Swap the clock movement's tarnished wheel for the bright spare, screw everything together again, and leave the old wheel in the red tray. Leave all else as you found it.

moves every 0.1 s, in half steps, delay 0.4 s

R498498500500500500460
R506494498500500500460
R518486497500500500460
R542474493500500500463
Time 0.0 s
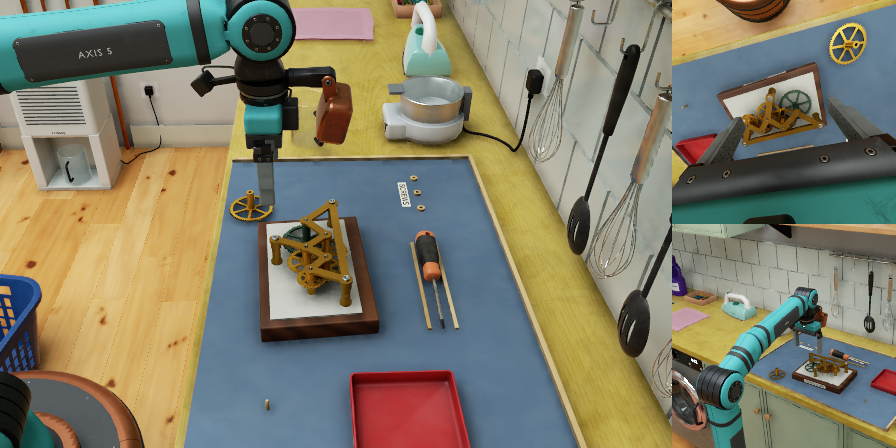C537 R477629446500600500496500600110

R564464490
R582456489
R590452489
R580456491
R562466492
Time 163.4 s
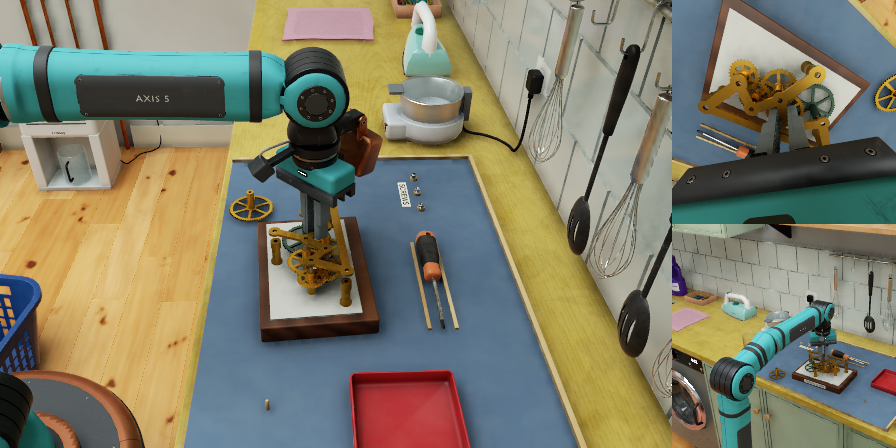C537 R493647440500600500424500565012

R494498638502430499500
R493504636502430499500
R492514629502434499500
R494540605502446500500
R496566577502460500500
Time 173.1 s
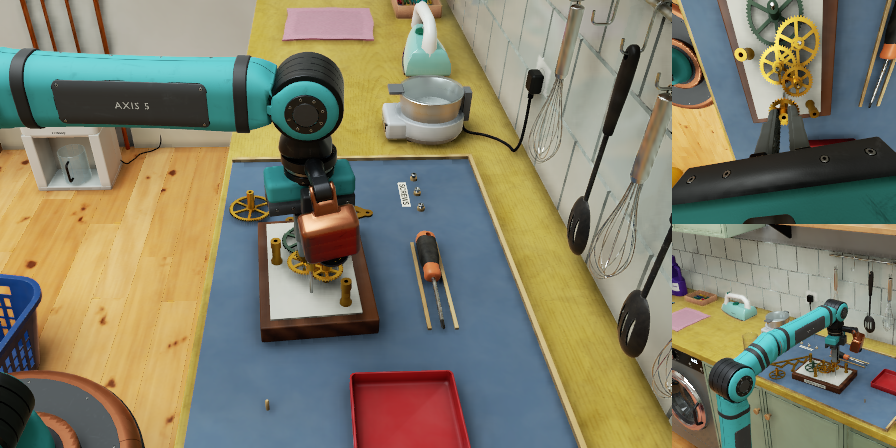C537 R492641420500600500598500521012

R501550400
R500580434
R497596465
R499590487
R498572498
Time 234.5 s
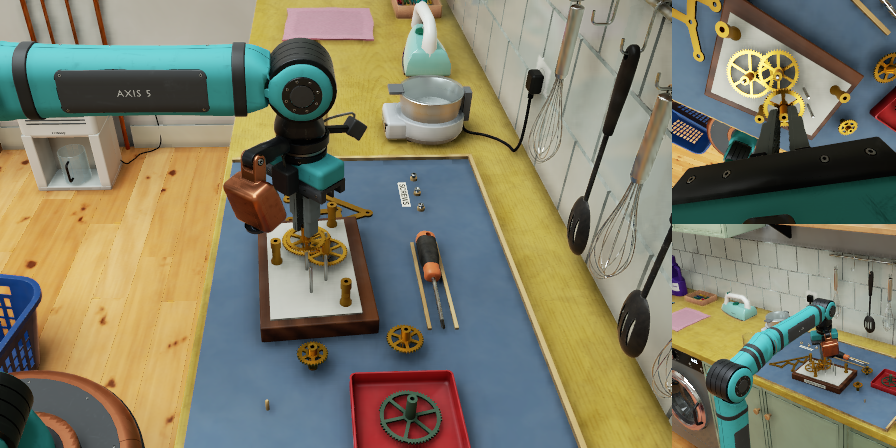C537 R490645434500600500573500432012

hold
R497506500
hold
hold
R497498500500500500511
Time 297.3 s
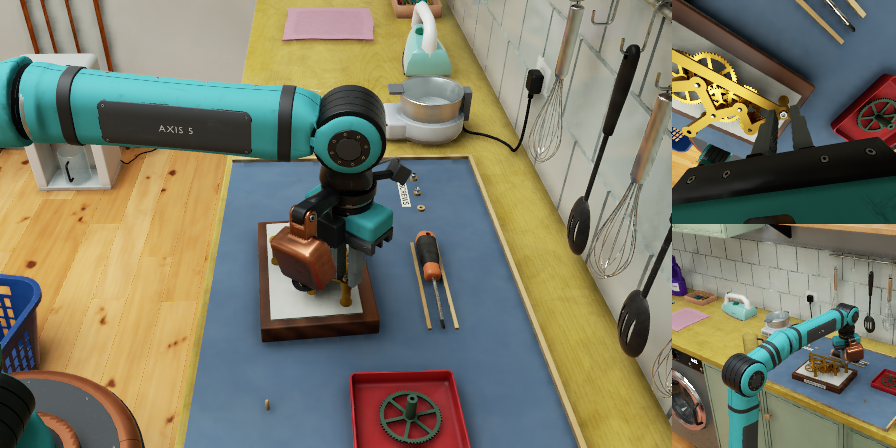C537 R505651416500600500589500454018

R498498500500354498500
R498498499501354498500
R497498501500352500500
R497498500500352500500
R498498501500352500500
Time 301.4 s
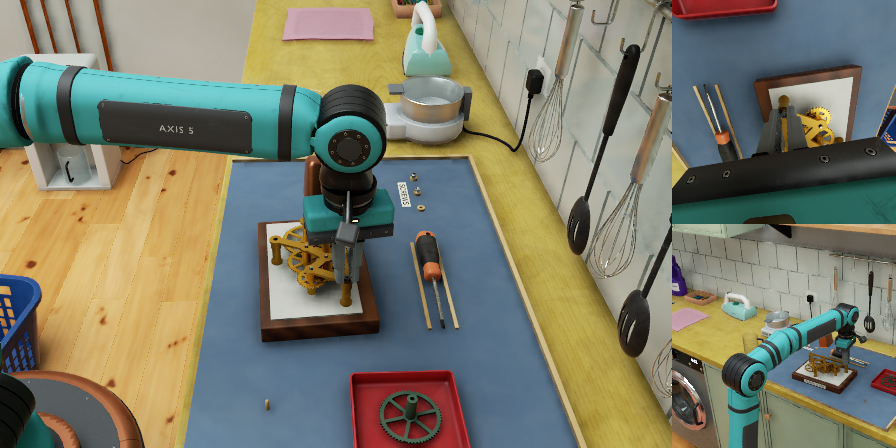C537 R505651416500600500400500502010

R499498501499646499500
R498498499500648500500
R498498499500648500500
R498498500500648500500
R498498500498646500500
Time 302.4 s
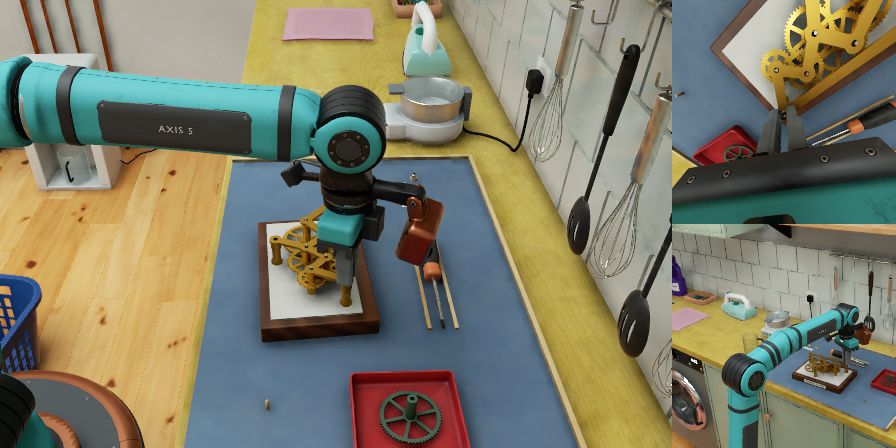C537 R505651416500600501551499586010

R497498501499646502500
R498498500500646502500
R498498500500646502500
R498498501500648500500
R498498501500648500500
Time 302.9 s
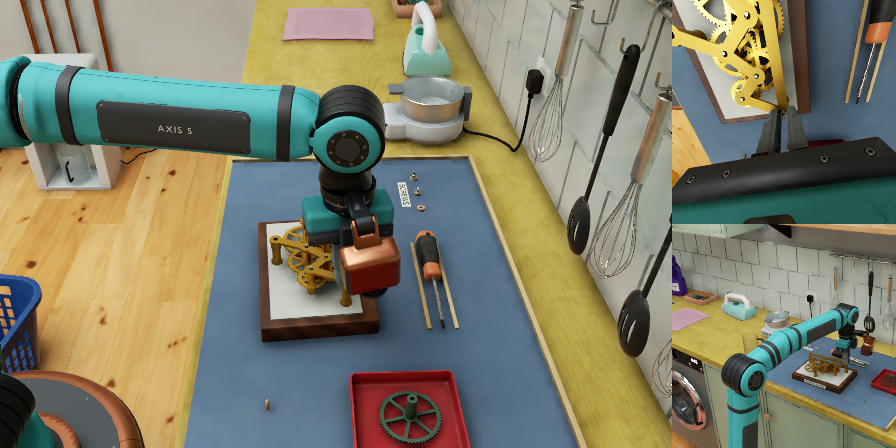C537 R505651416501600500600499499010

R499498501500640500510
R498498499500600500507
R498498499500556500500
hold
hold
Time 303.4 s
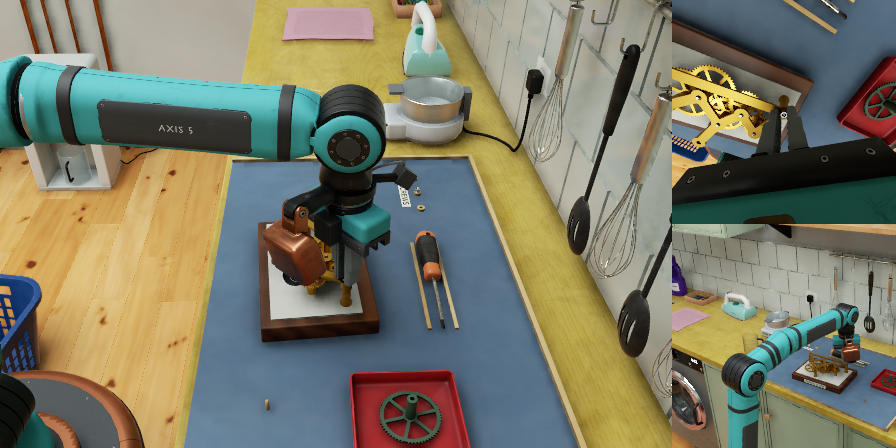C537 R505651416500600500549500413010

hold
hold
R498496502500460500500
R498496502500422500500
R498498502500388500500
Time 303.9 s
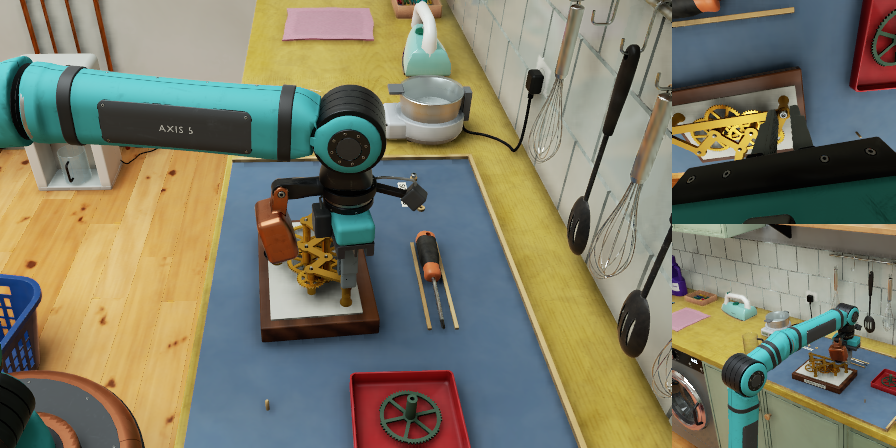C537 R505651416500600500517500401017

R498498499500380500500
R498498499500378500500
R497498500500378500500
R498498501500376500500
R498498501500382500500
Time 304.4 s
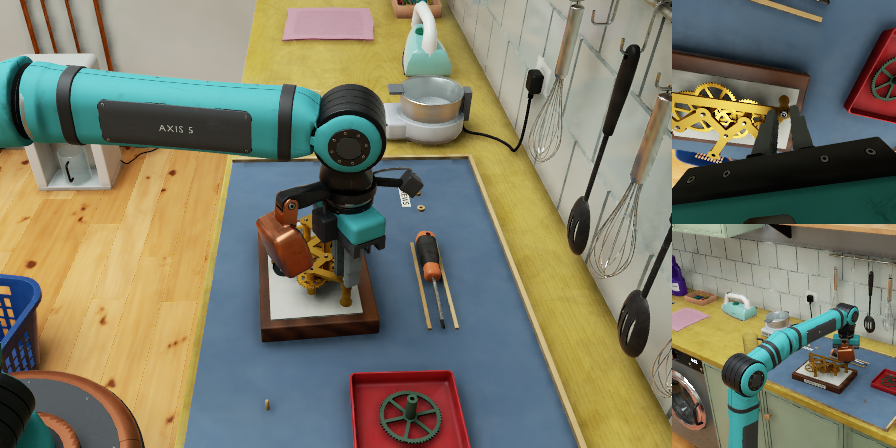C537 R505651416500600500556500417017

R498498501500416500500
R498498500500454498500
hold
R498496500500498498491
hold
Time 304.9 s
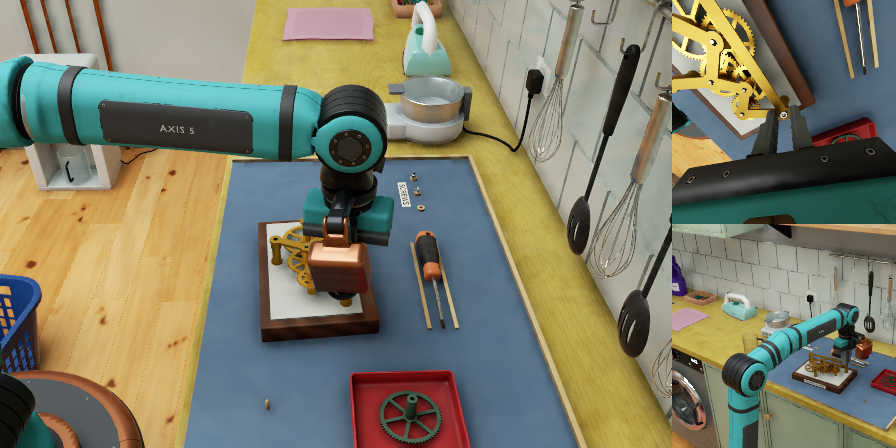C537 R505651416499600500600501494017

hold
R498498500500500500500
R498498500500506500500
R498498500500538500500
R498498500500574500500
R498498500500604500500
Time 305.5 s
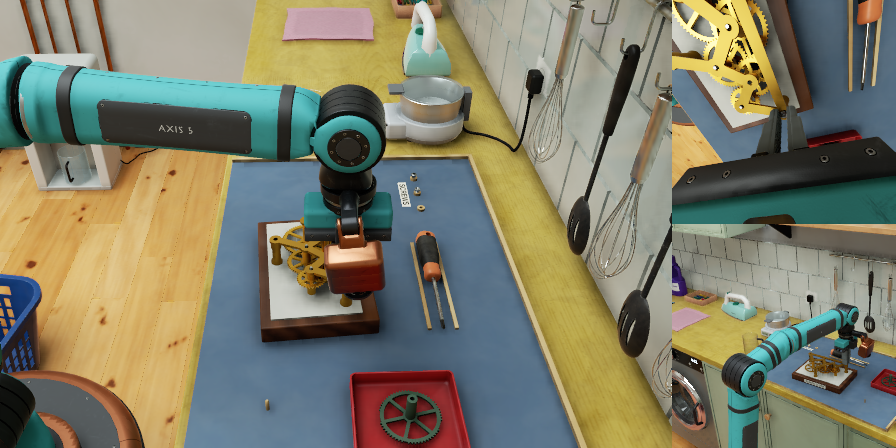C537 R505651416500600500600500500010

R498498500500616500500
R498498501500620500500
R498498501500620500500
R498498501500620500500
R497498500500612500508
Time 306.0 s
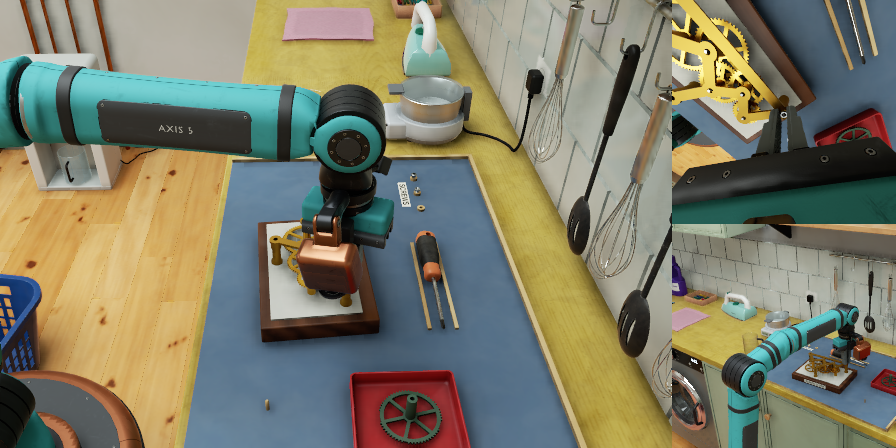C537 R505651416500600500589500454010

R498498499500582500500
hold
hold
hold
R498496502
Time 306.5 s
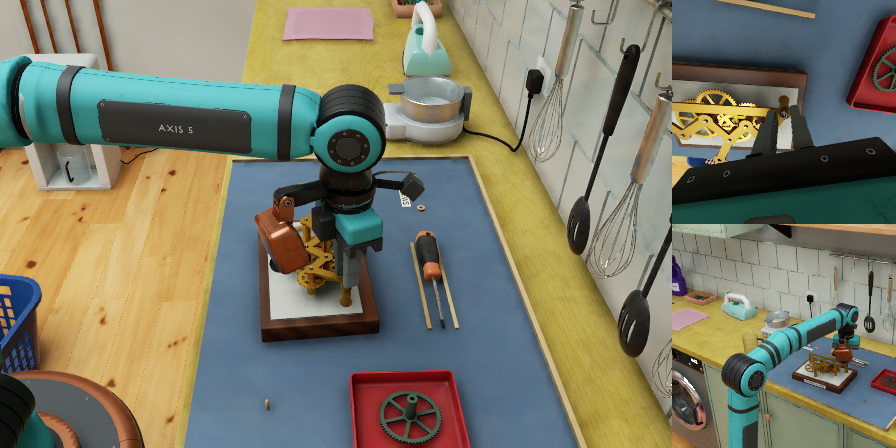C537 R505651416500600500528500404018

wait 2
R499482504500496500500
R504468511500488500500
R513462534500462500500
R523468559500432500500
R532482582500404500500
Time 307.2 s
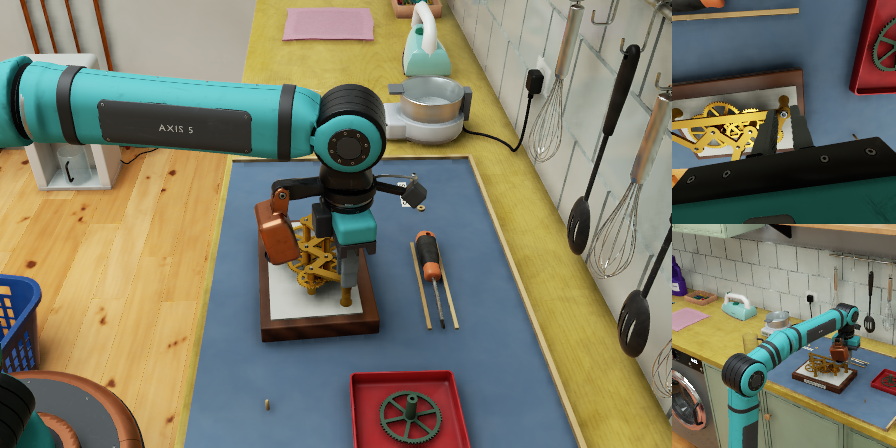C537 R505650416500600500522500402018

R539490596500390500500
R540494602500382500500
R541496604501380498500
R542498604502380499500
R541498604502380499500
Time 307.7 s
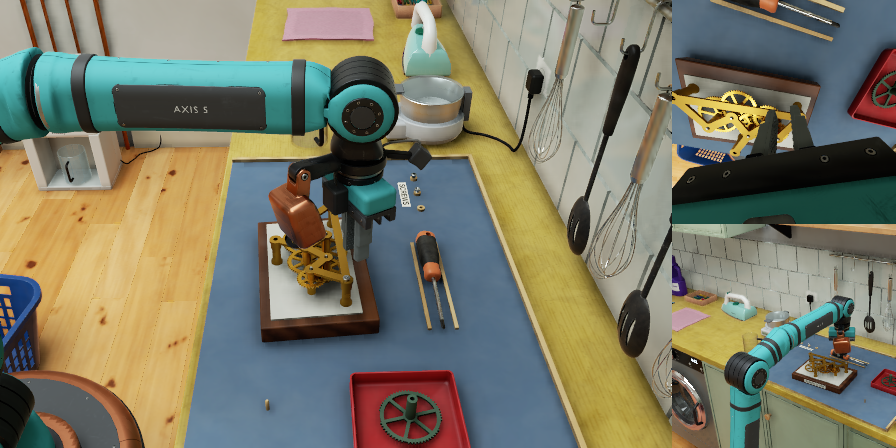C537 R509645425500600500557500418018

R541498602500380500500
R540498602500380500500
R542498601500380500500
R541498603502380500500
R542498602502380501500
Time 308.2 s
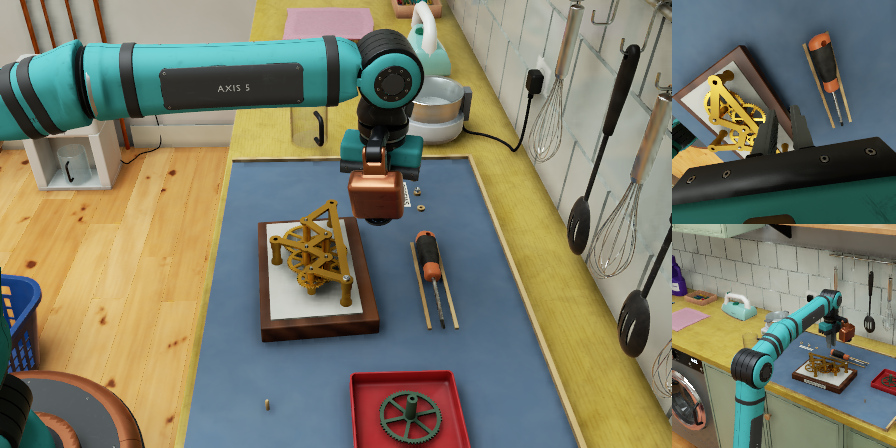C537 R519645449500600500600500498018

R541498601503380499500
R542498602503380500500
R541498603501380499500
R541498602502380499500
R538504599502382499500
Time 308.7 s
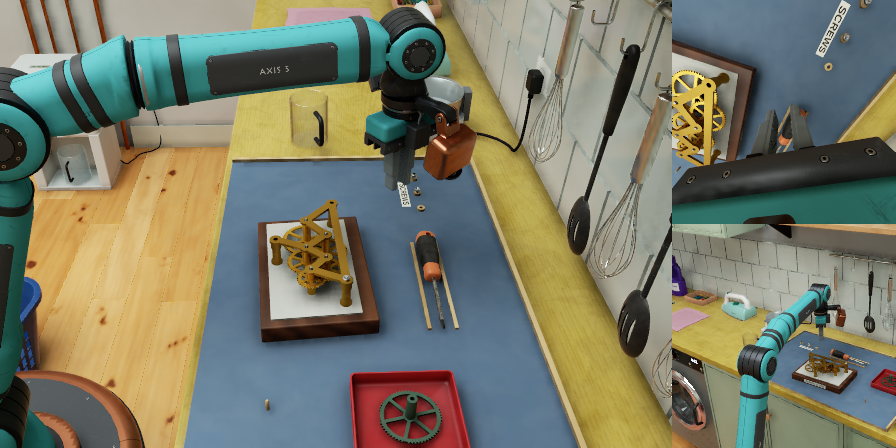C537 R528645470499600499567501574018

R534524587502396500500
R529550571502414500500
R519580546500444500500
R509596523500468500500
R502590507
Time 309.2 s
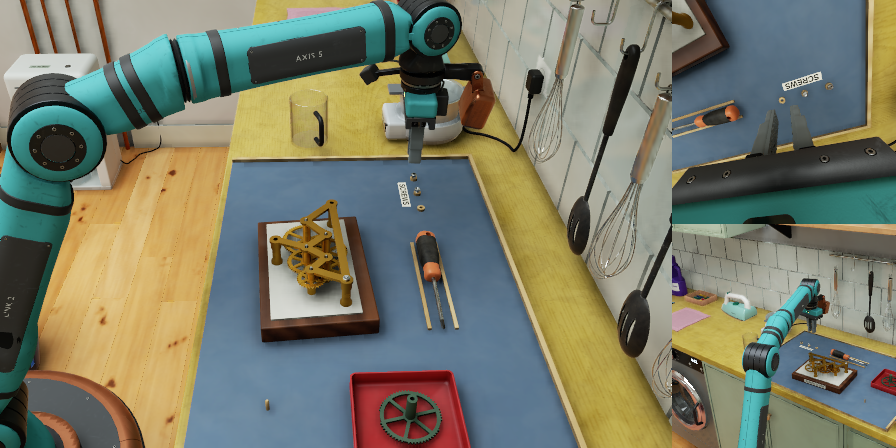C537 R535645489500600500496500600018

R498570499
R496540499
hold
R499502497
hold
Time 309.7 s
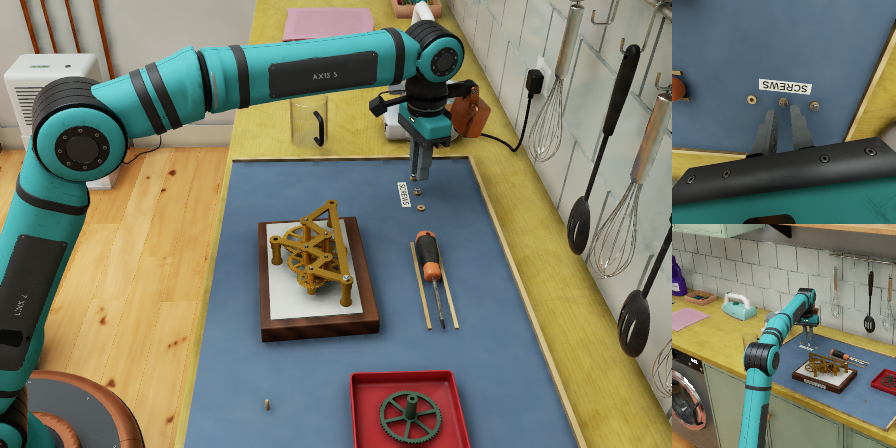C537 R539663497500600500464500593018

hold
hold
hold
R498496495
hold
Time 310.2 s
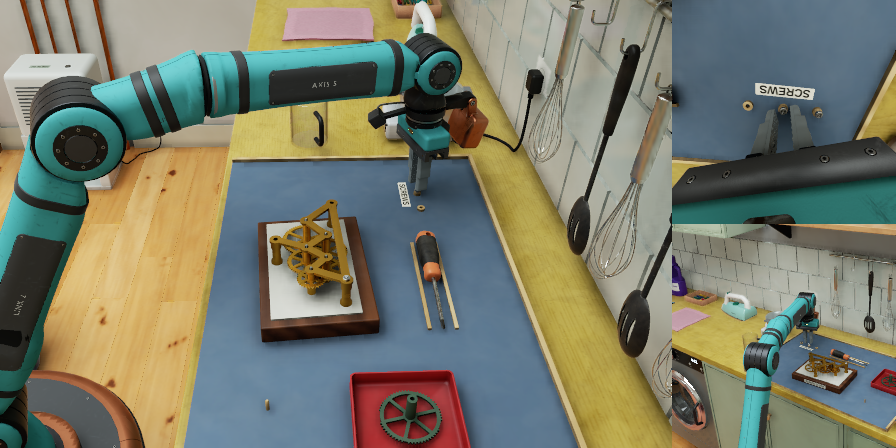C537 R539666497500600500464500593018

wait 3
R498504499
R496510499
R496514499
R496512499
R498506499
hold
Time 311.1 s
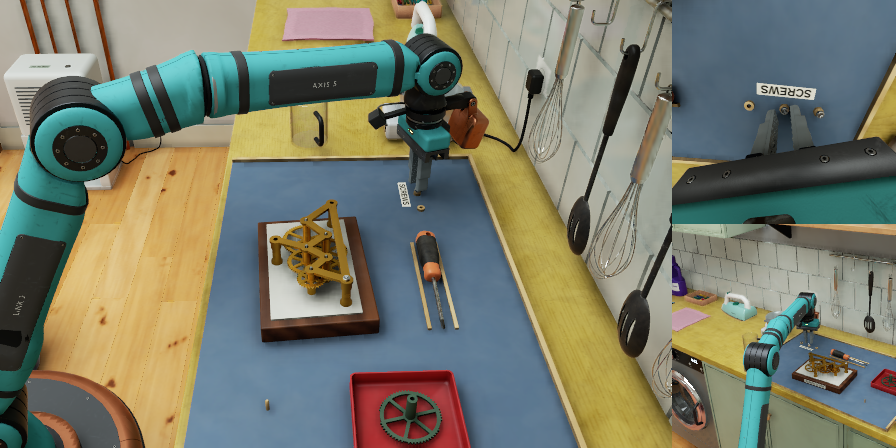C537 R539666497500600500464500593018

hold
R499498497500500500494
hold
R499498497500500500496
hold
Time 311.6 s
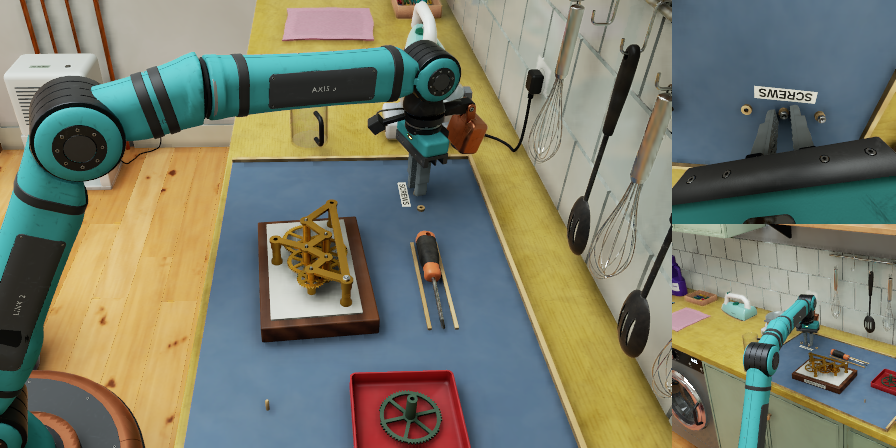C537 R539669497500600500464500593018

hold
hold
R498496499501500498497
hold
hold
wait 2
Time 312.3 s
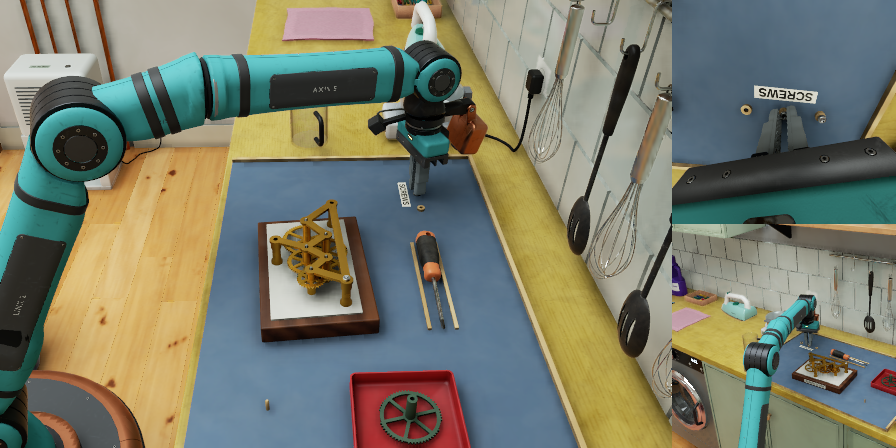C537 R539669497500600500464500593010

R497484497
R497470497
R497440497
R497414497
R492392493502494501500
R484384485502482501500
R464400465499458502500
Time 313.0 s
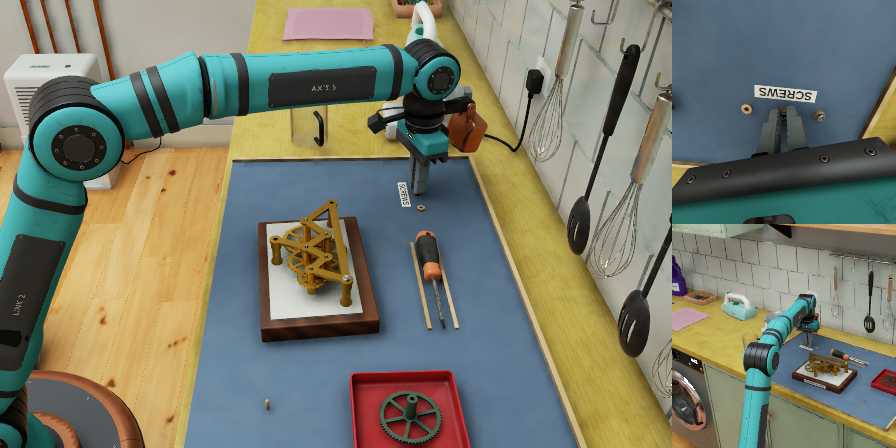C537 R539667497500600500464500593010

R445426446499432502500
R427456426500408500500
R415478417500394500500
R409492412500388500500
R408498411500386500500
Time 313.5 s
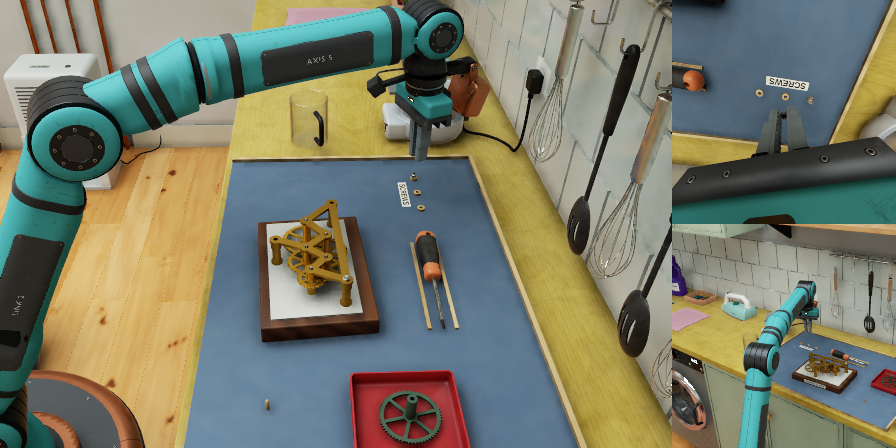C537 R537648495500600500456500590010

R407498409500384500500
R407496409500384500500
R406496409500384500500
R408496410500384500500
R408498411500384502500
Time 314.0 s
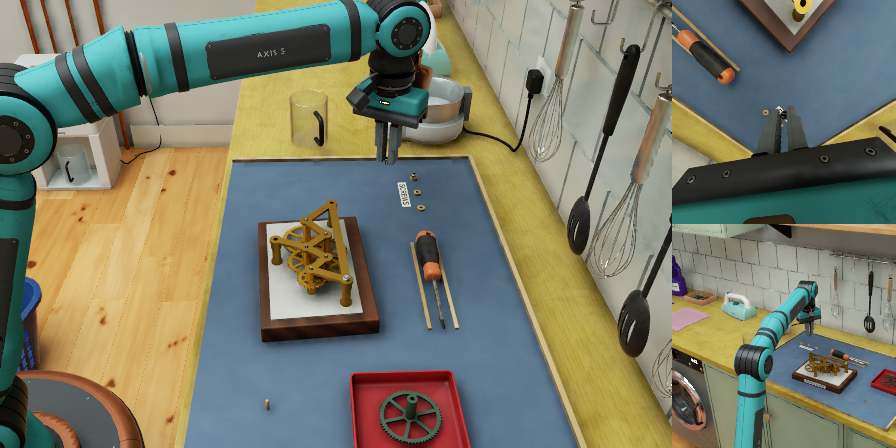C537 R521643479500600500408500539010

R408498411499384502500
R407498411499386502500
R407498413498386499500
R410500415499390499500
R418506422499396498500
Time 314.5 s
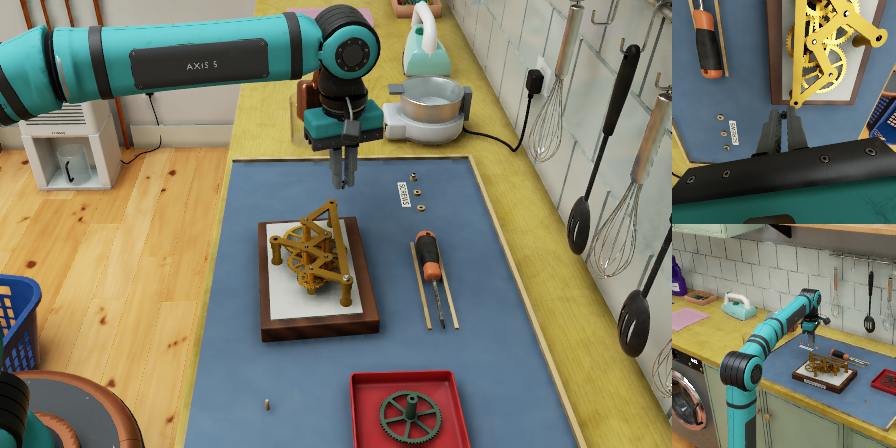C537 R500643459500600501413501451010

R437516438498420501500
R458524460499446503500
R479520480498472502500
hold
hold
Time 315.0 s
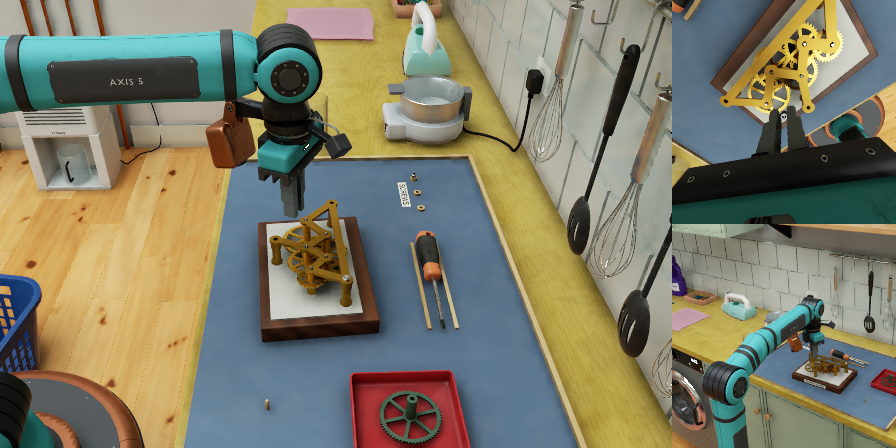C537 R482644442501600501473501404010

hold
hold
hold
hold
R498498500
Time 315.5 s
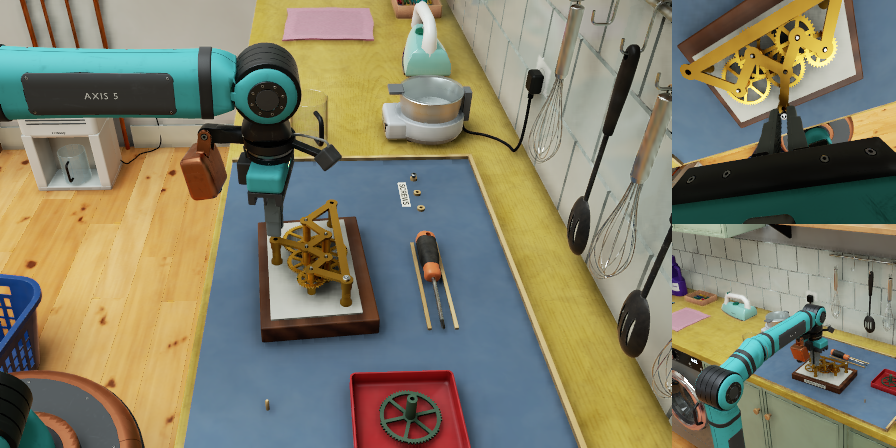C537 R479647438500600500491500400010

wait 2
R498506500
R498512500
R498514500
R498510500
hold
R498502500
R498502500
R498504500
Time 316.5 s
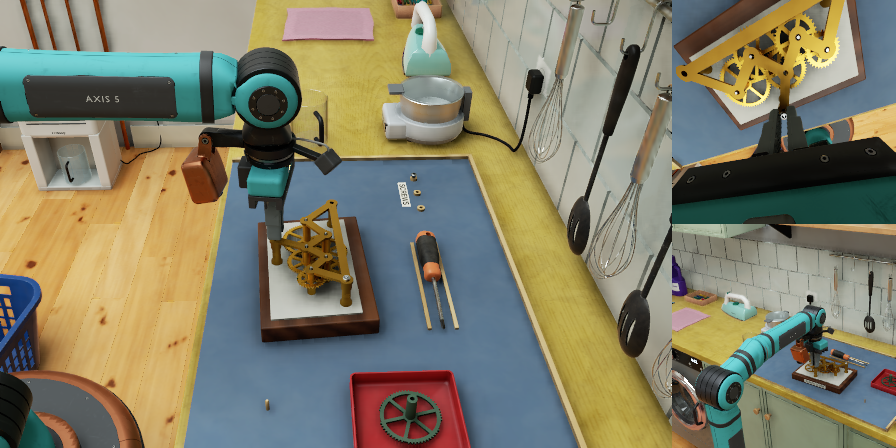C537 R479649438500600500490500400010

R498504500
hold
hold
hold
R498498498500546500500
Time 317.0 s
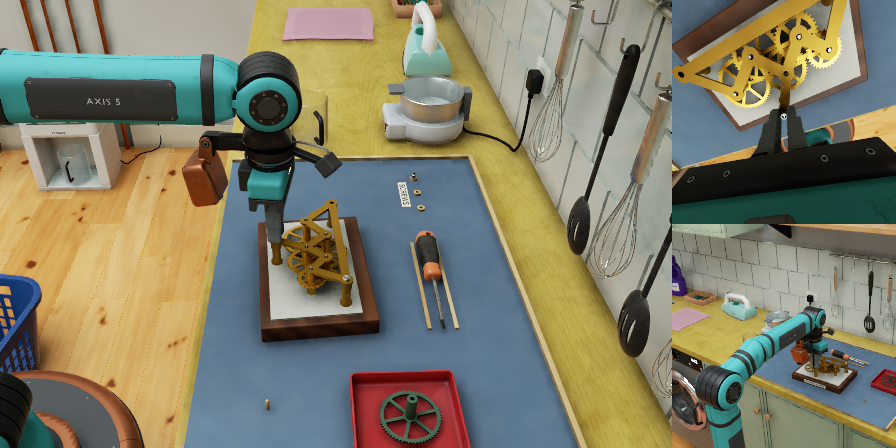C537 R479650438500600500490500400010

R498498498500594500500
R498498498500634500500
R498498499500644500500
R497498499500646500500
R497498500500646500500
